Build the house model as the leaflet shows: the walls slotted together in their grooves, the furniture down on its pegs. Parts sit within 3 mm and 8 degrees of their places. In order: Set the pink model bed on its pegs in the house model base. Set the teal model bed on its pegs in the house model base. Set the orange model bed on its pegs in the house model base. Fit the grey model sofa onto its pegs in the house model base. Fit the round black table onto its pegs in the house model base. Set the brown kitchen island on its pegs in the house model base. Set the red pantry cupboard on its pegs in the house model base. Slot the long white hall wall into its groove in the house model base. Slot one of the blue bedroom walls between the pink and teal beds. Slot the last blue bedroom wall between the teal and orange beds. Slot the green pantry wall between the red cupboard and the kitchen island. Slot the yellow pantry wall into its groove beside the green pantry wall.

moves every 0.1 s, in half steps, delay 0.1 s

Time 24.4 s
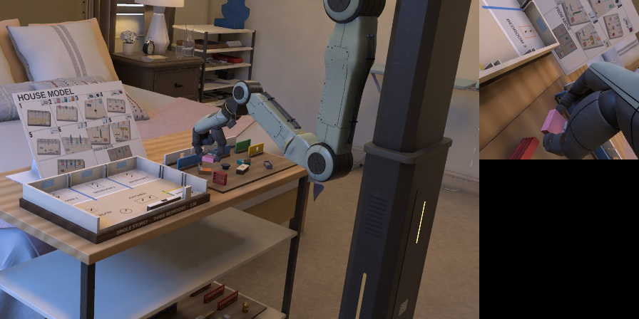C517 R493636698509596525406500534022t520527649i520582651m508554578r486551570e575608619

R415494436500466500500t501509498i502491498m500500499r500501499
R415500436500466500500t501511498i502489497m500501498r500501498
R415502436498466501500t501513497i501487497
R415504436498464501500t502517496i502484496m500500498
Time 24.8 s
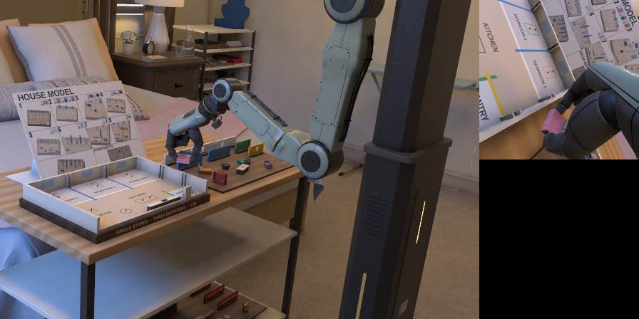C517 R474636684503596528400501509021t520528648i520582650m508554577r486551569e569608623

R415504436500464503500t502518496i503483496m500500499r500500499
R415504436500466503500
R415506436498466501500
R413508437498464501500
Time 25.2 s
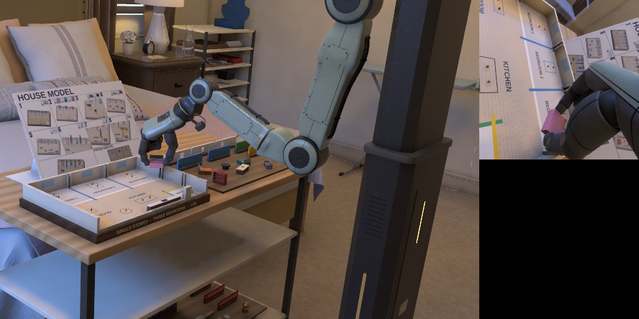C517 R455636670496596528401501483020t520528648i521582650m508554576r486551568e560607627

R413510437500464503500
R416510438500466503500t501516497i501484496
R416510438500466503500
R416510438500464503500
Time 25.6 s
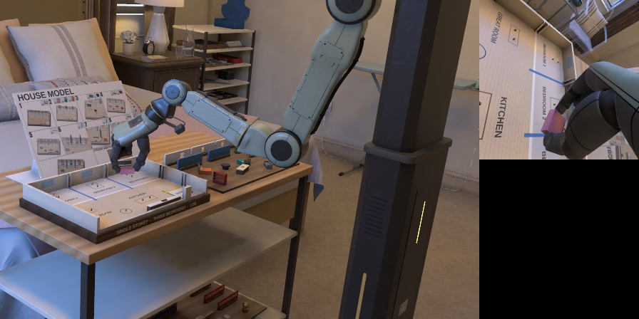C517 R436638656488596526409501458020t520528648i520582650m508554576r486551568e548604629

R414512439498464501500t502515497i502485497m500500499
R414514439498466501500t502514497i502486497
R414514439500466503500t502513497
R417516439500466503500t501512497i502488497
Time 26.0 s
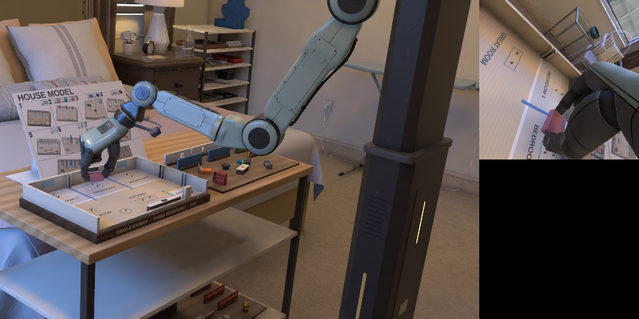C517 R417641643482596522424501435020t520528649i520582650m508554575r486551568e531597631

R425516446500470503500t501511498
R435518454498474501500i502489497
R452520466498480501500t501513497i502488497
R470518480498488504500t501515497i501487497
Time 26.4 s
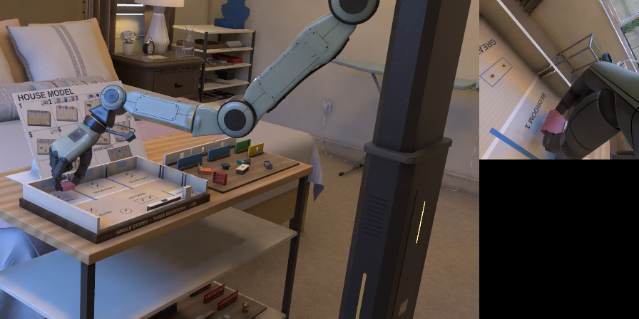C517 R401645631477596518440501420021t520528649i520581650m508554575r486551568e514587631

R487510490500494503500t501517496i502485496
R496502498t501517496i502484496
R500500500498500501500t501515497i502487497
R501502502t501509498i501492498
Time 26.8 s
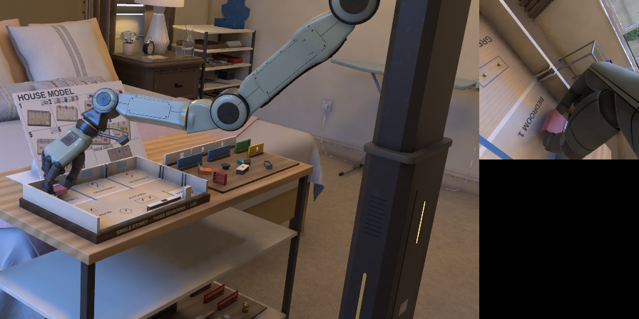C517 R398647629475595517443500418020t520528648i520582650m508554575r486551568e509583631

Rt501507499i501493499
hold
Rt500508499
R500500503
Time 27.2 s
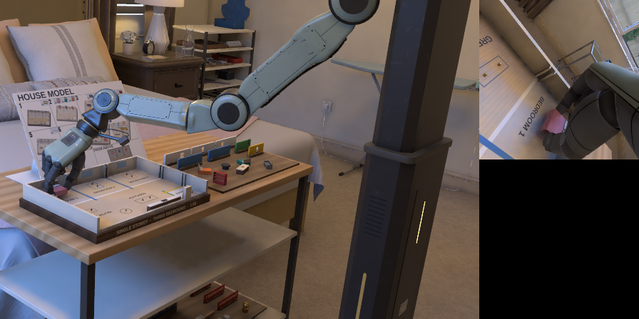C517 R398647629475596516443499418021t520528649i520582650m508554575r486551568e509583631

R496504505
R496506505t500507498
R497506502t501507499m500500501
R500508500t501506499i501493499
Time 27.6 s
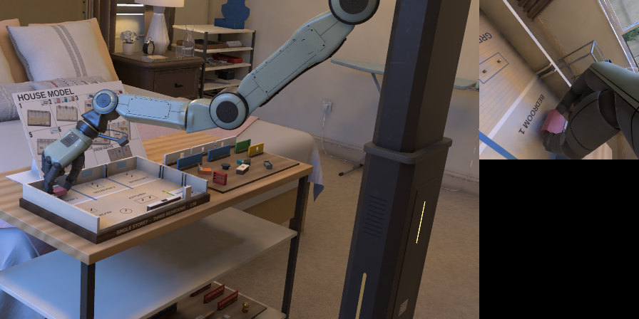C517 R397648630475596516443499418021t520528648i520582650m508554575r486551568e509582632

R502510499r500500501
R500510500m500500501
R498506501t500507499
R500504500
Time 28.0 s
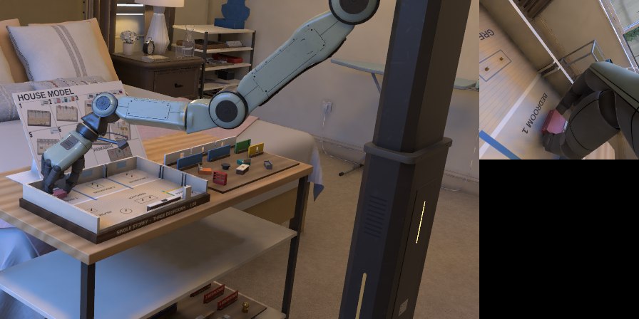C517 R397650630475596516443499418021t520527649i520582651m508554577r486551568e508582632

hold
Rt500506499i501494499m500500501
Rr500499501
hold
Rt500503499i500497499
Rt500499500i499500500m500500499r500501499
Ri500501500
Rt500499500i500501500
Rt500499500i500502500
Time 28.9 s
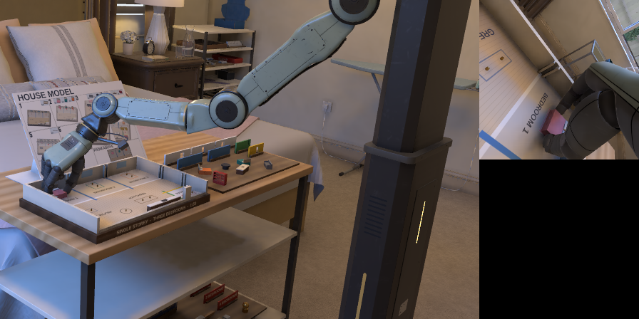C517 R397650630475595516443499418023t519526648i520583650m508554577r486552568e508582632

Rt500498500i500502500
Rt500494500i499506500m500500502r500499501
Ri499508500m500499506r500498505
Rt501494500m500500507r500497508
Rt501497500m500500507r500498508
Rt501495500i501503499m500500507r500499506
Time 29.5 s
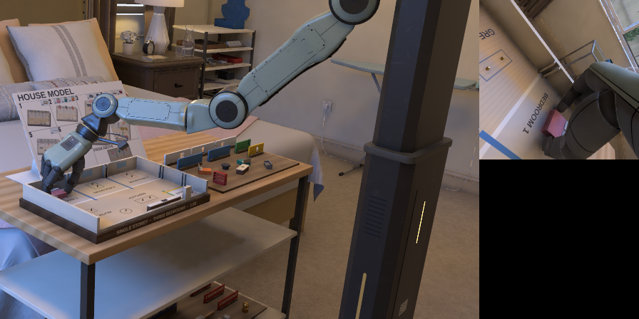C517 R397650630475596516443499418030t519522648i519590650m508553582r487549573e508582632

Ri501500500
R501488502t501495501i501499500r500500502
R501468502t501497501i500501500m500500502
R507448510494506502500t500505500i500497500r500500501
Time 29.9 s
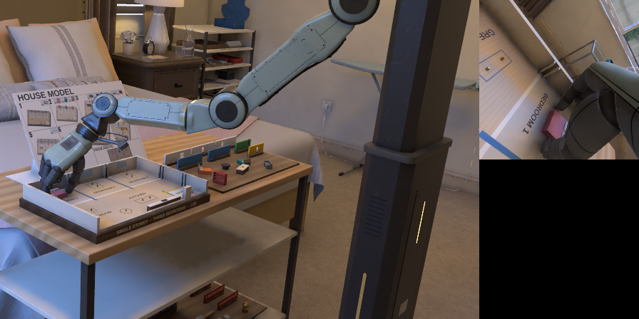C517 R397650630475596516443499418035t520518648i520592650m508553588r487548579e508582632

R521436522486514501500i500496500
R532442533480520500500
R538456541477526502500t499500500i500499500
R542468543476528505500t500505499i500495499m500500499r500500499
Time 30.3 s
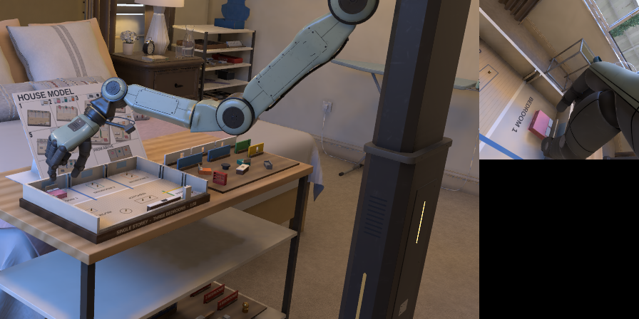C517 R401637634476596510436492424029t520522648i520588650m508553590r487548580e515587634

R542476543478528504500t499500500i500499500m499500500r500500501
R542482543479530506500r500500501
R544486542480532507500t500505500i500494500m500500499r500500499
R544488542482532506500t500501500i499501500m501500500r500500499
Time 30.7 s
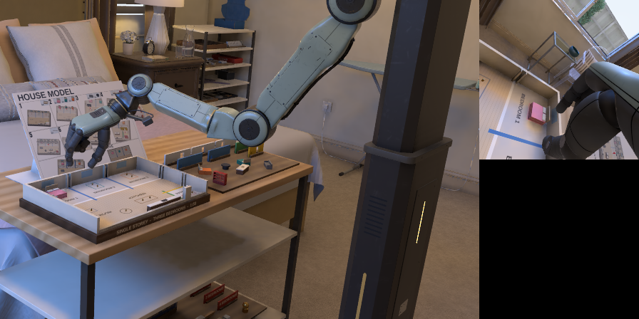C517 R411631643473596499422477442027t519523648i520587650m508553589r487548580e527595636

R544490542485532506500t500501500
R546492541486534508500m500500501r500500501
R546494541487534510500
R546494541489534508500
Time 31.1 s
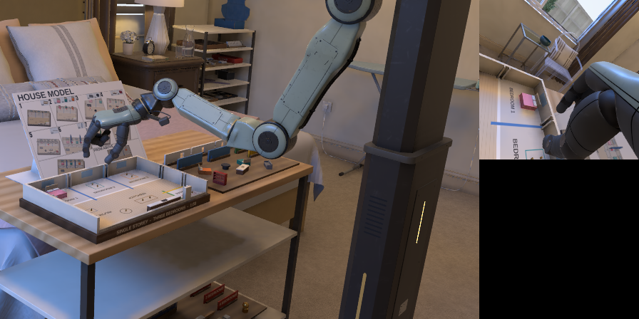C517 R420629652466594495412467467026t519525648i519587650m508553589r487548579e541601634

R546496541489534508500
R544496542490534510500
R544498539492534509500
R544498539493534508500
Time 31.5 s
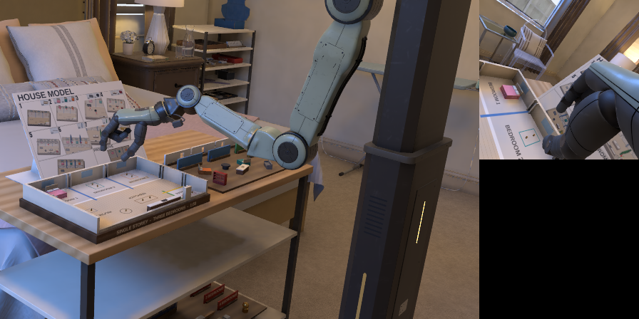C517 R430627661458591496409458494026t519524648i519588650m508552590r487548580e555606630

R544498539495536506500
R546500541496536508500
R546500541496536508500
R544500539498536507500
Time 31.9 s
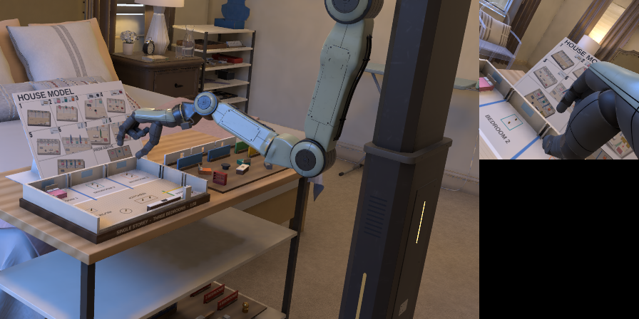C517 R440627670453588504414453521026t519524648i519588650m508552590r487548580e566608624

R544500539498536507500
R544502539498536504500
R544502539498536504500
R544502539498538504500
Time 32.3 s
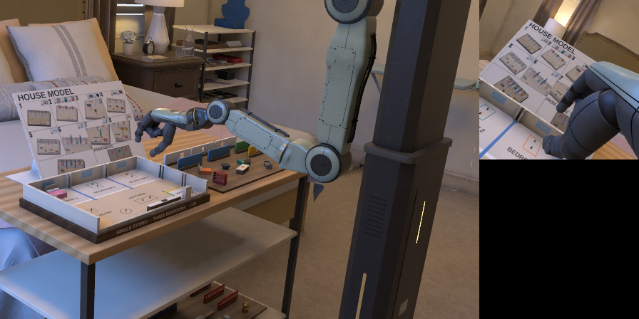C517 R450627680451586514425450544026t519524648i519588650m508552590r487548580e575608619

R546502541500538503500
R544502542500538503500
R544502542498538501500
R544504542499538498500
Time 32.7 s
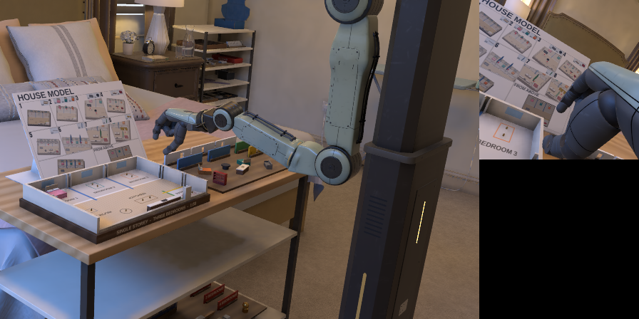C517 R460627689453585526443449564026t519524648i519588650m508552590r487548580e581608616

R544506542499538498500
R542504543499538498500
R544504545498538497500
R544506545496538498500
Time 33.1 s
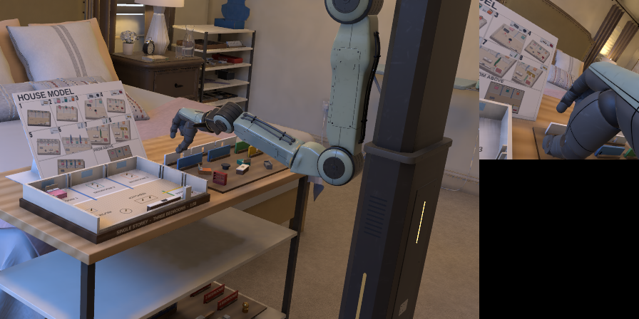C517 R470627699462585536463450578026t519524648i519588650m508552590r487548580e581608615

R544506545496538498500
R544506545495538496500
R542506543494538495500
R544506545494538495500
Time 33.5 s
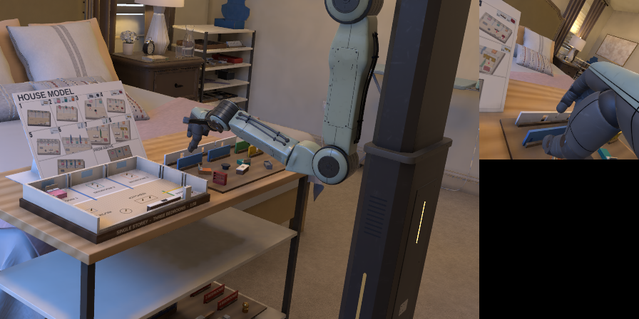C517 R481628709473587542486453587026t519524648i519588650m508552590r487548580e578608617

R542506546492536496500
R544508545490536497500
R545506546489536496500
R543506548489536496500
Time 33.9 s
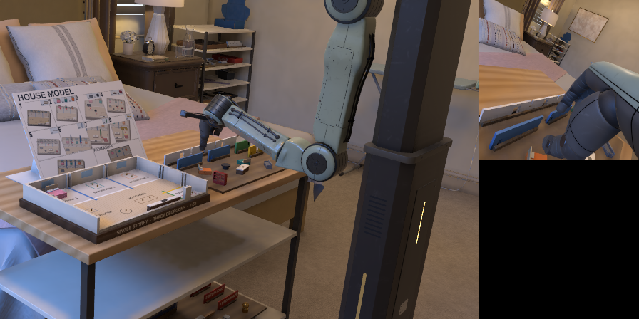C517 R491630719487590542510459591026t519524648i519588650m508552590r487548580e571608621

R542508546488536497500
R541508544486536498500
R542508546486536498500
R544510545484534499500
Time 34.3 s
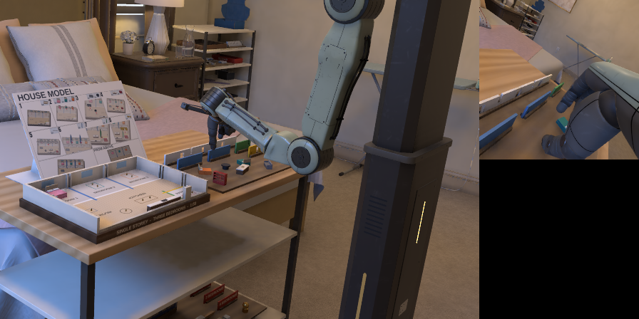C517 R501632729498593535534467588026t519524648i519588650m508552590r487548580e562607629

R542510543484532502500
R541510544484532502500
R541510544482532503500
R542512543484532505500
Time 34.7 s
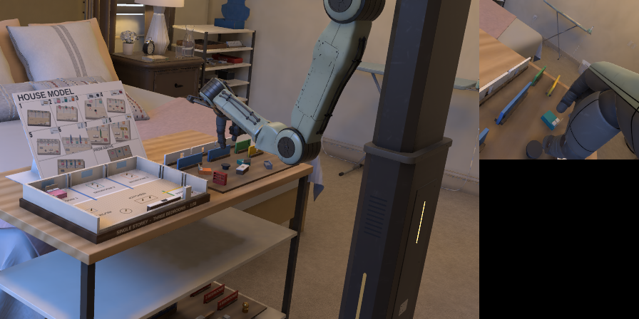C517 R511634738505597523556478580026t519524648i519588650m508552590r487548580e555604639

R541516542482532506500
R540518540482530506500
R536520538483528508500
R530524530485522506500
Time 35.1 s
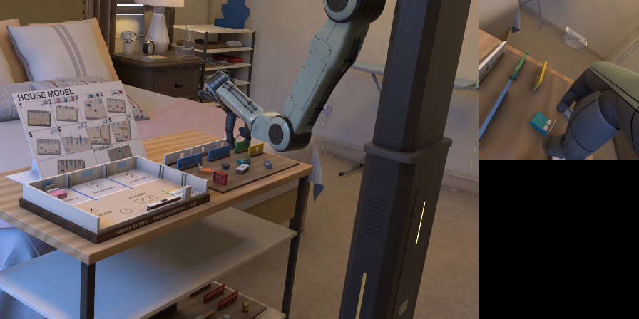C517 R520638747504600509575492566026t519524648i519588650m508552590r487548580e550599652

R520526520489514506500
R512520509495508504500
hold
hold
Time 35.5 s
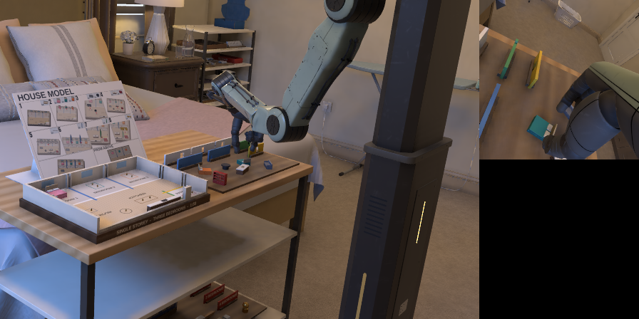C517 R525643752500600500583500556026t519524648i519588650m508552590r487548580e549596659

hold
R498502501
R500514503
R500526503
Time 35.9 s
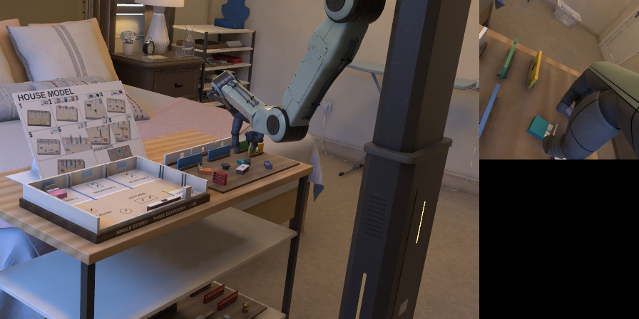C517 R525643752500600500583500556026t519524648i519588650m508552590r487548580e549596659

R500538503500502500500
R500542503
R500534503
R501524502
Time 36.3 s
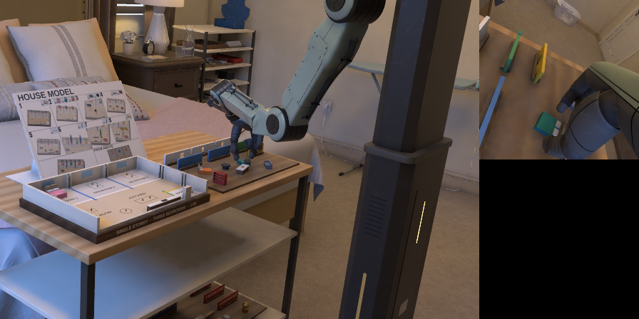C517 R525651752500600500583500556026t519524648i519588650m508552590r487548580e549596660

hold
hold
R500500500t500502500i500498500
Rt500505500i501495500
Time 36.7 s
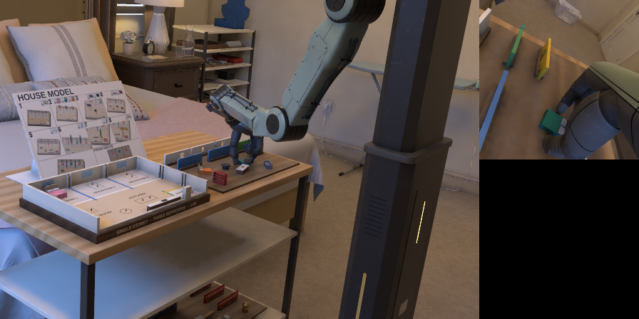C517 R525654753500600500583500556026t519524648i519588650m508552590r487548580e549596660

Rt500509500i501491500
Rt500507500i501493500
Rt500504499i500495499m500500499r500500499
Rt500498500i500499500m499500500
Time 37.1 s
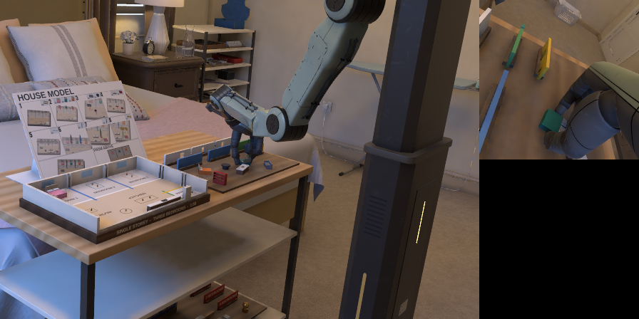C517 R525654753500600500583500556016t519532648i520580650m508552589r487548580e549596660

Rt501505499i501493499m500500499
Rt501513497i502487497m500500496r500500496
Rt502519495i503482494
Ri502483495m500500496
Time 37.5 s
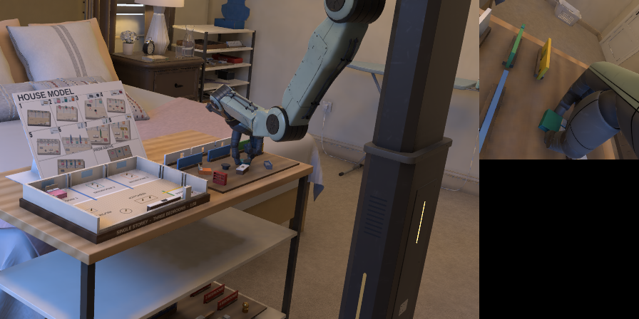C517 R525654753500600500583500556014t520532648i521578650m508552588r487548578e549596660

Ri502483495m500500496r500500497
Rt501518496m500500496r500500497
R500498500m500500496r500500497
R500490500m500500496r500501497
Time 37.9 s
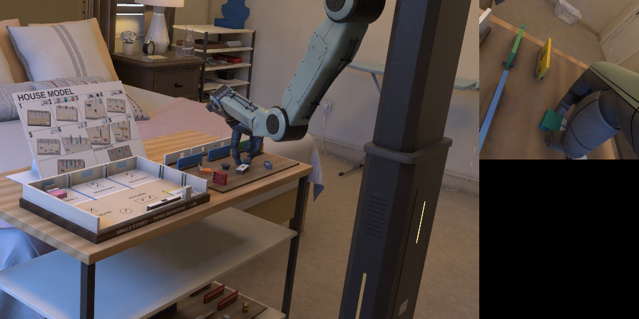C517 R525654753500600500583500556013t520533648i521577650m508553582r487549574e549596660

R500478500
R500466500t502517495i503482495m500500497r500501497
R500460500
R500464500m500501498r500501497
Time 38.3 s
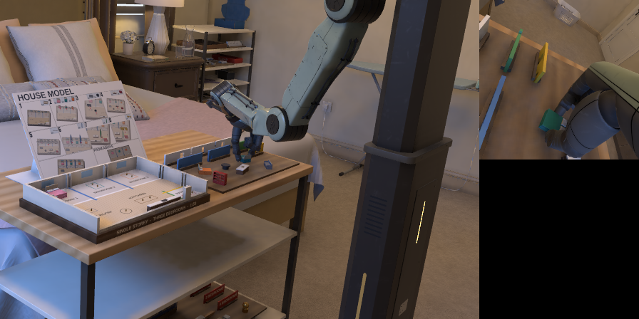C517 R525650753500600500583500556013t519533648i521578650m508553578r487550571e549596660

R500474500499500498500
R500486500
Rm500501499r500501499
hold
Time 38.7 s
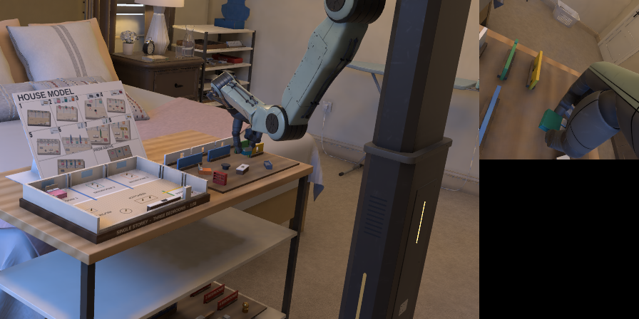C517 R525644753500600500583500556013t519533648i521578650m508554577r487550568e548595660

hold
R492492493500494500500
R484484485500486500500
R474484475500476500500
R464486469500468500500
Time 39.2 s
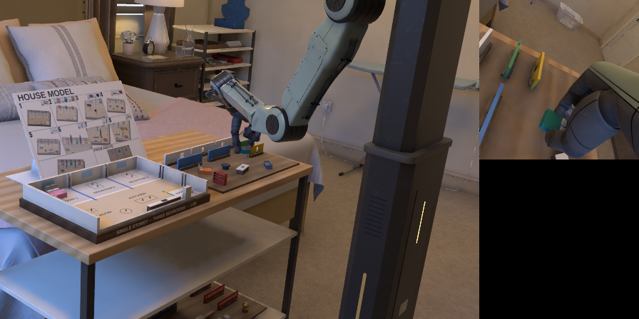C517 R523642751500600500580500560013t519533648i521578650m508554576r486551567e549596659

R462490469500466500500
R460492467500464500500
R461492464500464500500
R459492466500464500500
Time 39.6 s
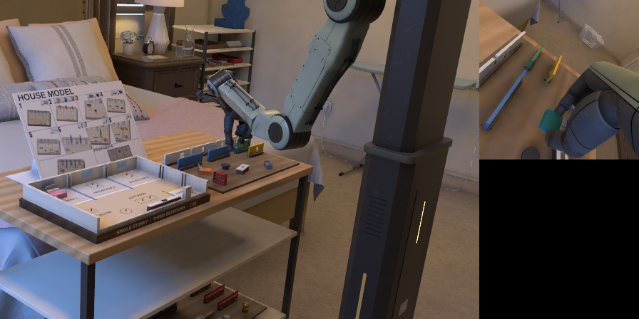C517 R515640744501600500562500578013t519533648i521578650m508554576r486551567e550600651

R459494466500464500500
R461496464500464500500
R460494467501464502500
R462496466500464503500
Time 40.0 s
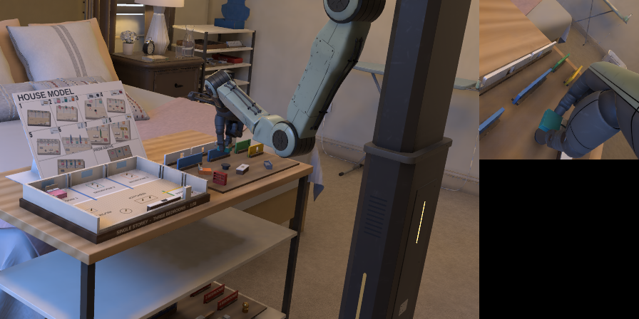C517 R506638736502600501538499592013t519533648i521578650m508554576r486551567e553602644

R461496464498462501500
R459496466500462500500
R460494467500464500500
R461496464500464500500
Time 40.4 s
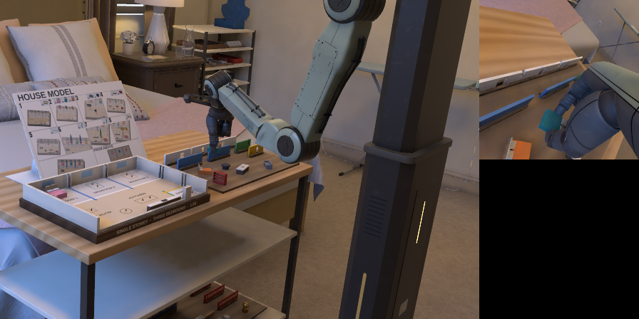C517 R497637729501600501510499599013t519533648i521578650m508554576r486551567e556604639

R459496466501464502500t503517495
R462498466500464503500
R462498466498464501500
R460498467500464500500
